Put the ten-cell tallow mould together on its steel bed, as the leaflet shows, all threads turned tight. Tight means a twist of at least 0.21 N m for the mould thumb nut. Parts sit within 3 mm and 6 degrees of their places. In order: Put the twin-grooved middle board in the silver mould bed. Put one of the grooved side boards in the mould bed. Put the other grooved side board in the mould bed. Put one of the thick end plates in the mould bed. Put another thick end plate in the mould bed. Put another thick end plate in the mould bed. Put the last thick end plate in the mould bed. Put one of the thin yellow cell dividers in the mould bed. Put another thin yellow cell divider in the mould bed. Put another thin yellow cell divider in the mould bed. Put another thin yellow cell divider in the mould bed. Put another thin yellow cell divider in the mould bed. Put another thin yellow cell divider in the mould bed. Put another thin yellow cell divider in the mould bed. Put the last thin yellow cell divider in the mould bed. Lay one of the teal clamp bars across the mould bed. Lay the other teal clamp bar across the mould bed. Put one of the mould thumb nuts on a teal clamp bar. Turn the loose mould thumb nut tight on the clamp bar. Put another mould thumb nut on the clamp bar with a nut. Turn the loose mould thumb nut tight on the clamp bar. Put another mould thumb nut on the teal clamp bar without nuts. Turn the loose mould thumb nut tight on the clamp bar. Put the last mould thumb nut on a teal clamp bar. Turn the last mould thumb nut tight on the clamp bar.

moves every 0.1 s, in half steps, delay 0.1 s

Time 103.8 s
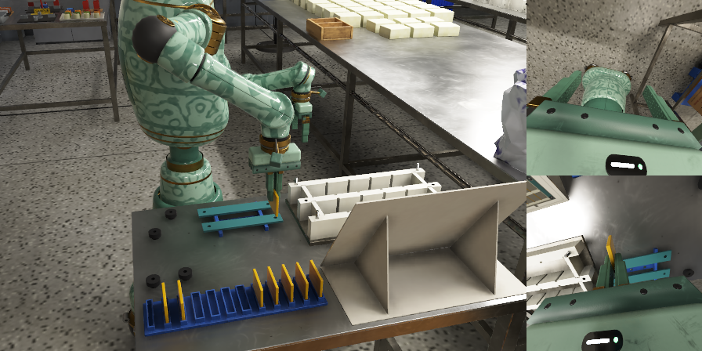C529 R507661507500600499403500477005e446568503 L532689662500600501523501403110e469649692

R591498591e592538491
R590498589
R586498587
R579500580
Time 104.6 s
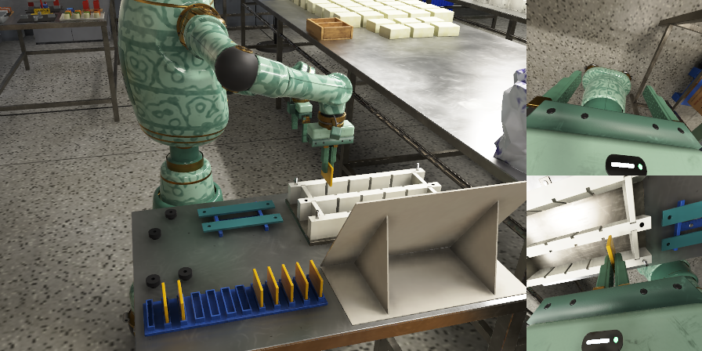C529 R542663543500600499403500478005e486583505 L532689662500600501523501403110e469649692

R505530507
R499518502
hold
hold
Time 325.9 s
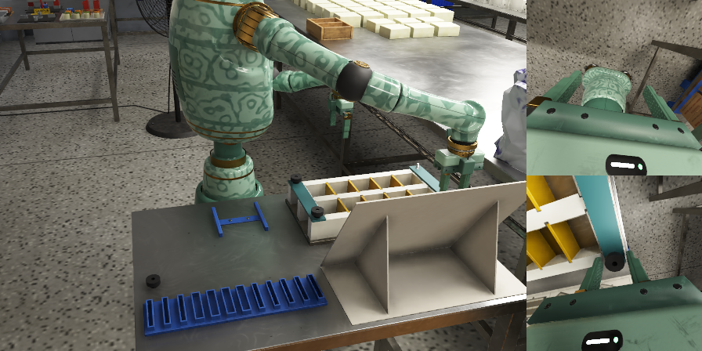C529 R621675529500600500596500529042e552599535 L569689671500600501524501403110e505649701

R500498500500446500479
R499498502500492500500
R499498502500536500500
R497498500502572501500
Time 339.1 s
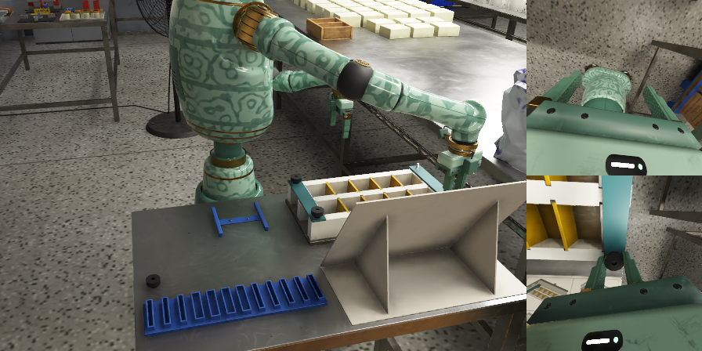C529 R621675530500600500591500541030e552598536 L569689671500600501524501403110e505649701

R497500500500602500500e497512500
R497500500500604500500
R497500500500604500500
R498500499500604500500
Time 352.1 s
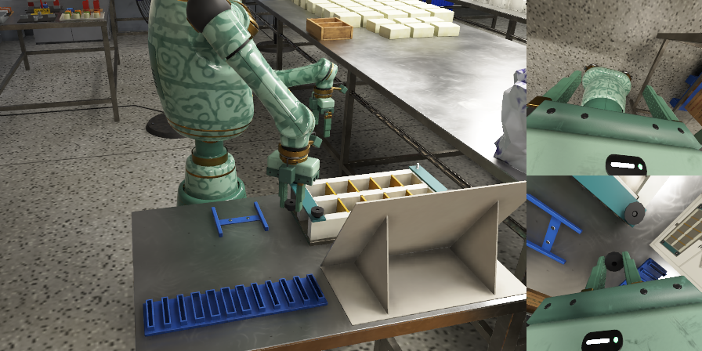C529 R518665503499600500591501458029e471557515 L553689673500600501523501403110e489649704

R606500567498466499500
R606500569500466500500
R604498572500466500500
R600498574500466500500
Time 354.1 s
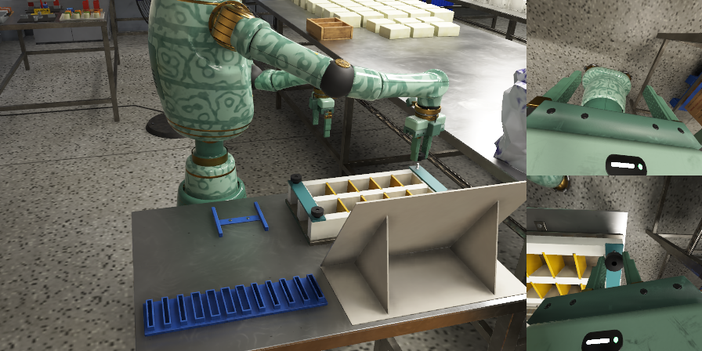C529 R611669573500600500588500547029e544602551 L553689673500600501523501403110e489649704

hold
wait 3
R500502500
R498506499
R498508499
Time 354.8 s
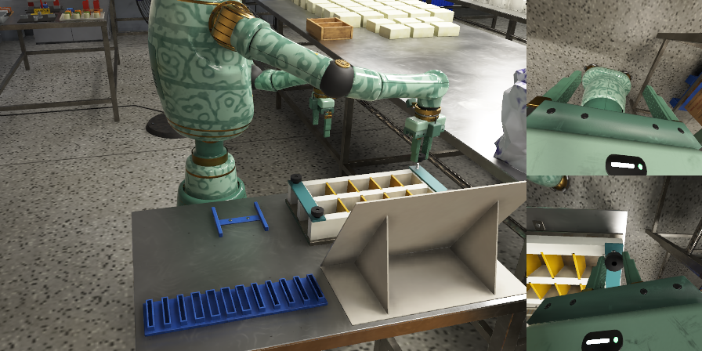C529 R612670573500600500588500547029e544602551 L553689673500600501523501403110e489649704

R500508500
R499510502
R500510500
R500508500
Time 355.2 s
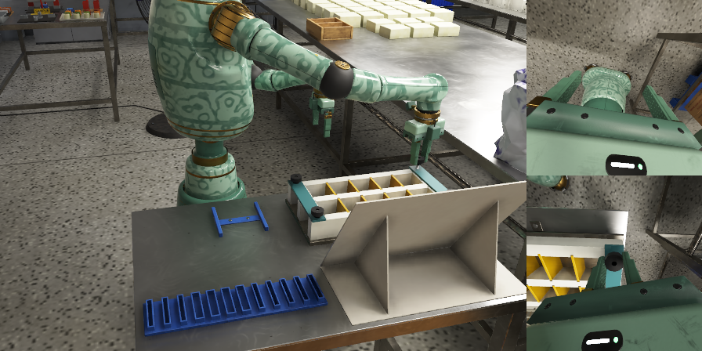C529 R611672573500600500588500547029e544604551 L553689673500600501523501403110e489649704

R498508499
R498508499
R499508502
R500506500
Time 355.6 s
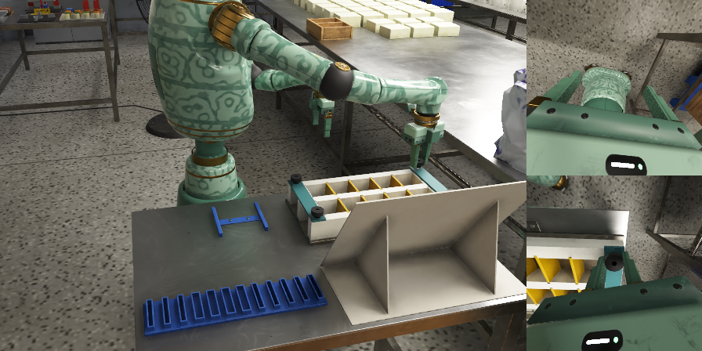C529 R611674572500600500588500547029e544604552 L553689673500600501523501403110e489649704

R500504500
hold
hold
R500500500
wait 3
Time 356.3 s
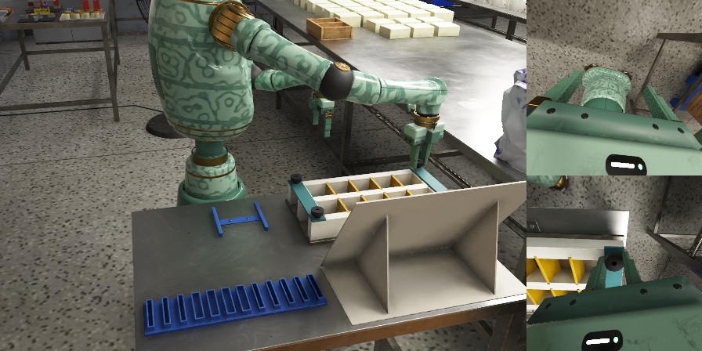C529 R611674572500600500588500547029e544605552 L553688673500600501523501403110e489649704

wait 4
R500502500500522500500
R500504500500546500500
R500504500500572500500
R500504500498592499500
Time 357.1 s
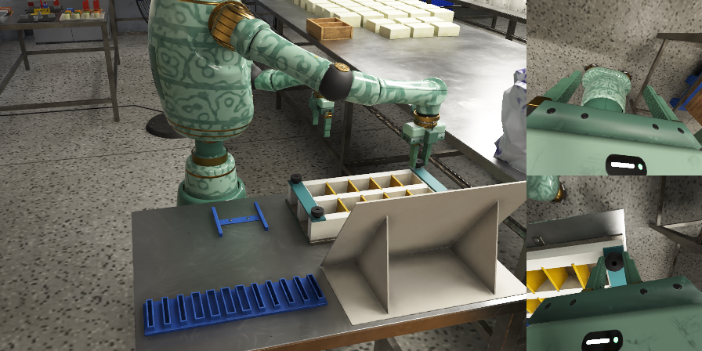C529 R611674572500600500597500525029e544605552 L553688673500600501523501403110e489649704

R500504500498600499500
R500504500500600500500
R500504500500600500500
R500504500500602500500
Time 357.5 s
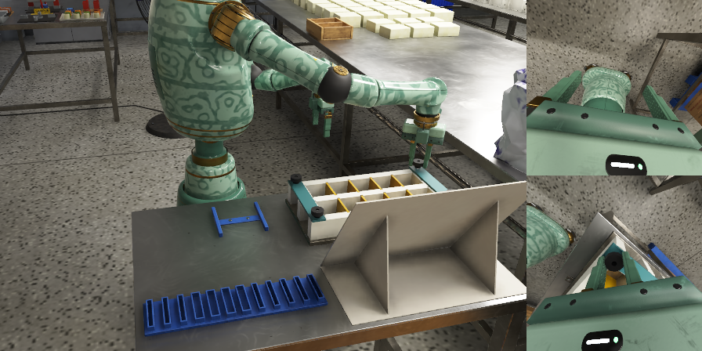C529 R611674572500600500588500452029e543607553 L553688673500600501523501403110e489649704

R500504500500602500500
R500504500500600500500
R500504500500602500500
R500504500500602500500e502502501
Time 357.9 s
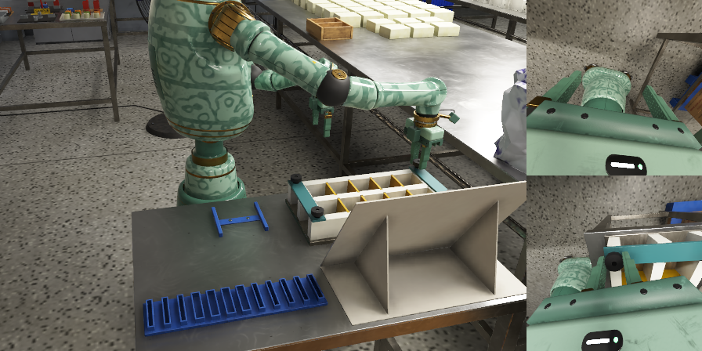C529 R611674572500600500529500404029e542609553 L553688673500600501523501403110e489649704

R500504500500600500500
R500506500499600502500e502500504
R500506500500602500500
R500506500500602500500e500500500
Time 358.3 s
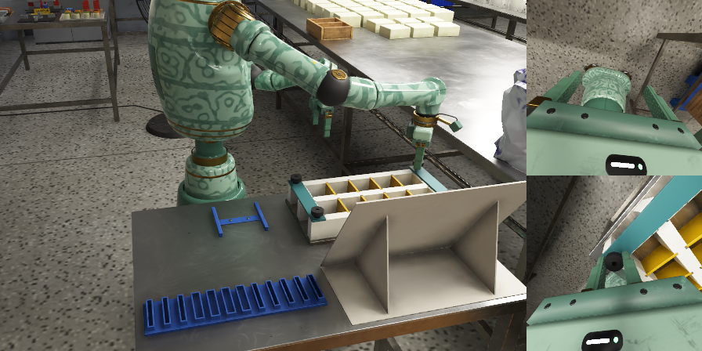C529 R611674572500600500454500411029e542609553 L553688673500600501523501403110e489649704

R500506500500602500500
R500506500500600500500e502500501
R500506500500600500500
R500506500500602500500e500502503
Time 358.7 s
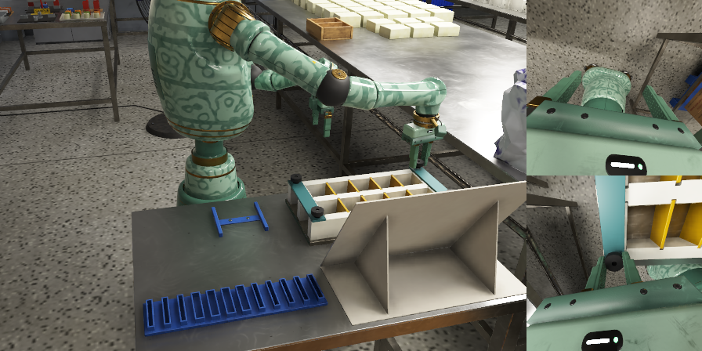C529 R611674572501600500405500468029e542609553 L553688673500600501523501403110e489649704

R500506500502602501500
R500506500500600500500e502500501
R500506500500602500500
R500506500502602501500e502502501
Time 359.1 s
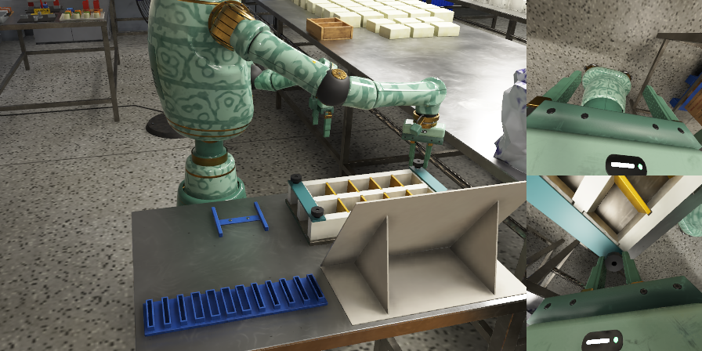C529 R611674572500600500410501544029e543609553 L553688673500600501523501403110e489649704

R500506500500602500500
R500506500500598500500
R500506500500578500500
R500506500500556500500
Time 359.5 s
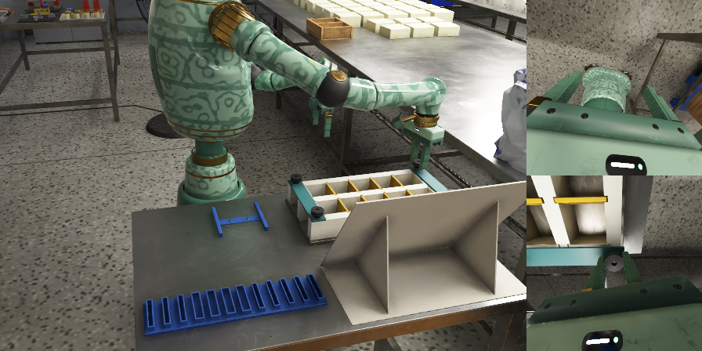C529 R611674572500600500464500593029e542610554 L553688673500600501523501403110e489649704

R500506500500532500500
hold
hold
R500500500
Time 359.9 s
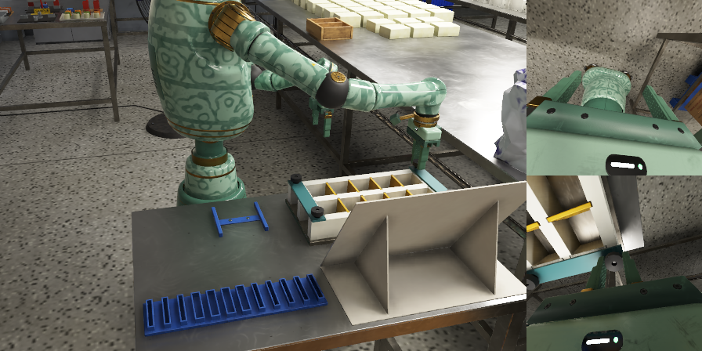C529 R611674572500600500482500598029e542611554 L553688673500600501523501403110e489649704

hold
hold
hold
R500502500500478500513
R500504500500450500500
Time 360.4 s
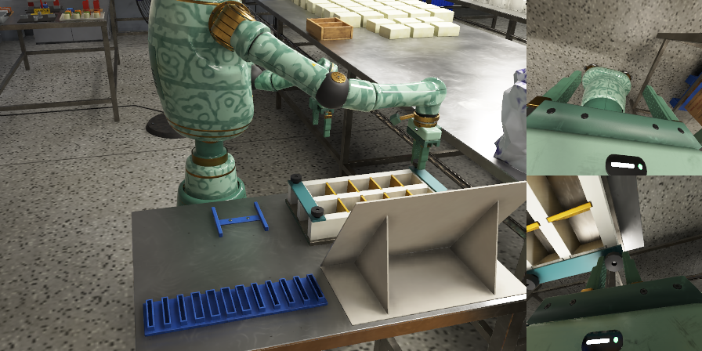C529 R611674572500600500482500598029e542611554 L553688673500600501523501403110e489649704

R500504500500424500500
R500500500500404500500
R500498500500396500500
R498498499500396500500
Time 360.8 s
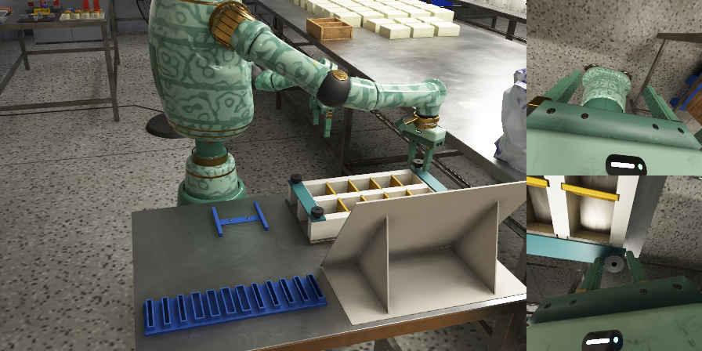C529 R612675573500600500434501575042e543609553 L553689673500600501523501403110e489649704

R498498499500394500500
R499498502500394500500
R499498502500394500500
R500498500500394500500
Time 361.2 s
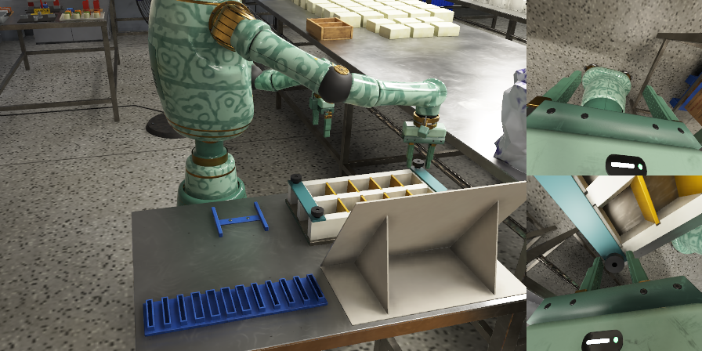C529 R611675572500600500400500503042e543606552 L553689673500600501523501403110e489649704

R498500499500394500500
R498498499500396500500
R499498502500394500500
R499498502500394500500
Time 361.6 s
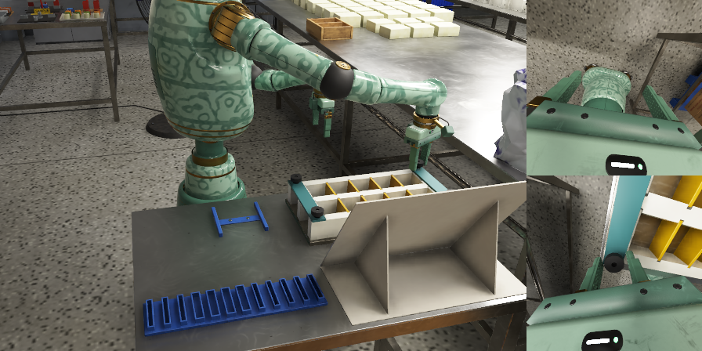C529 R611675572500600500429500429042e544604552 L553689673500600501523501403110e489649704

R498500499500394500500
R500500500500394500500
R500498500500394500500
R500498500500394500500
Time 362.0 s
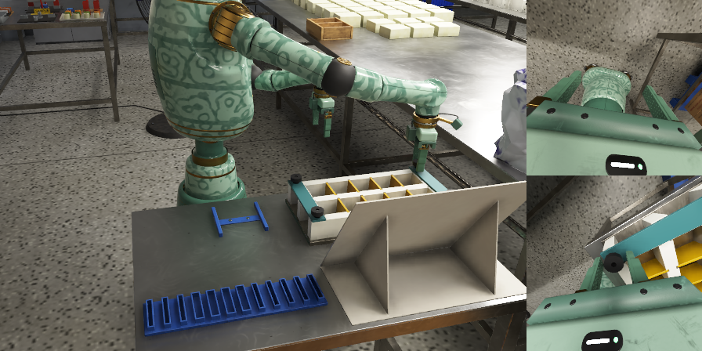C529 R611675572500600500504500400042e545601552 L553689673500600501523501403110e489649704

R500498500500394500500
R497500500502396501500
R498498499500396500500
R500498500500394500500
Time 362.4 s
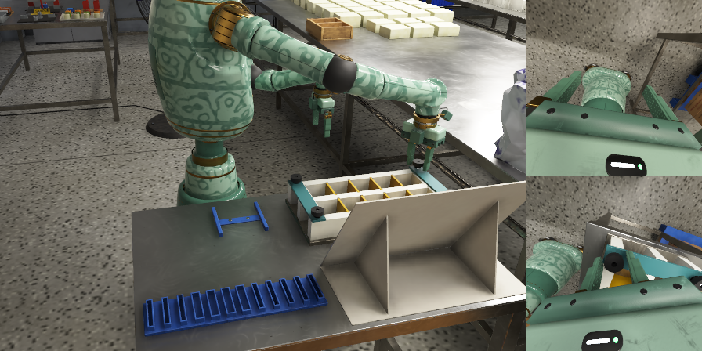C529 R611675572500600500575500434042e545599552 L553689673500600501523501403110e489649704

R500500500500394500500
R500498500500394500500
R500498500500394500500
R499500502500394500500
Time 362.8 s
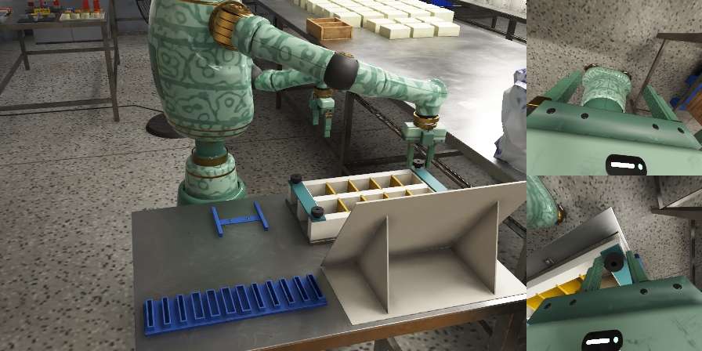C529 R611675572500600500599500510042e546598552 L553689673500600501523501403110e489649704

R499498502500394500500
R498498499499398502500
R498500499499418502500
R499500502500444500479
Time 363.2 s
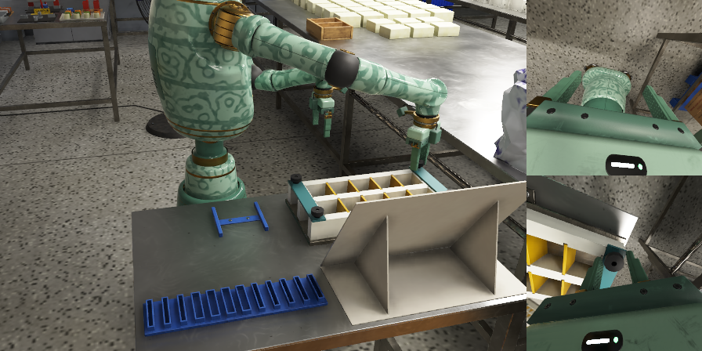C529 R611675572500600500562500579042e546596552 L553689673500600501523501403110e489649704

R500498500500490500500
R500498500500538500500
R500498500500574500500
R500498500500596500500
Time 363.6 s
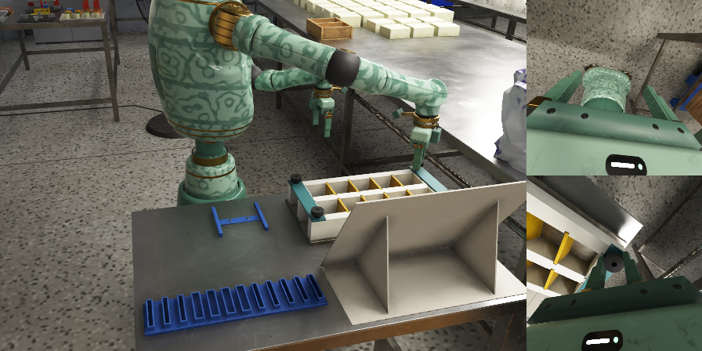C529 R611675573500600500553500585030e546596552 L553689673500600501523501403110e489649704

R500498500500606500500
R498498499500606500500e494514498
R498498499500606500500
R498498499500606500500
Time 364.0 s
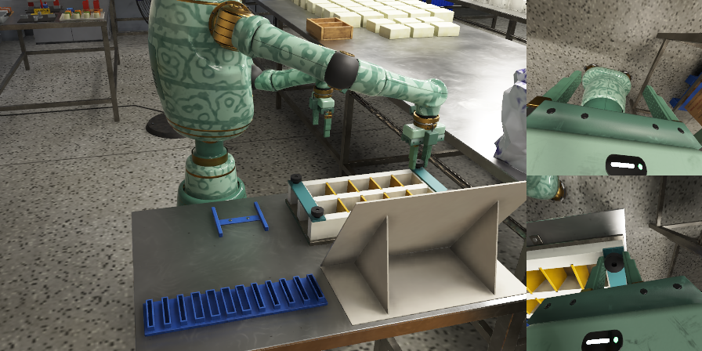C529 R611675573500600500597500523030e546598552 L553689673500600501523501403110e489649704

R500498500498606499500
R500498500498606499500
R500498500500606500500
R500498500500606500500
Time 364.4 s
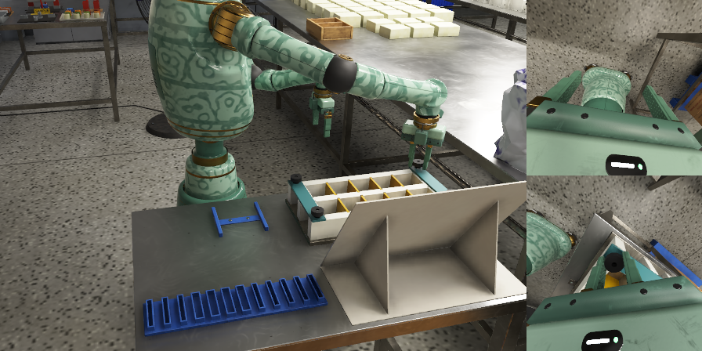C529 R611675573500600500583500445030e545600552 L553689673500600501523501403110e489649704

R500498500498606499500
R500498500498606499500
R500498500500606500500
R500498500500606500500
